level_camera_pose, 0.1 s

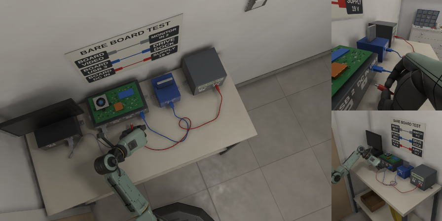R -149 1380 280, -12 86 50, 94 -6 34, 0, tips 24 41 129, 25 65 131, 8 54 76, -13 52 68. Camera 1418, 0 97 26, 100 0 0
R463845320488586550594494534000t500500500i500500500m500500500r500500500

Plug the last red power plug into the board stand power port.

R462845322489590543592493538000t502506497i501494496m500499500
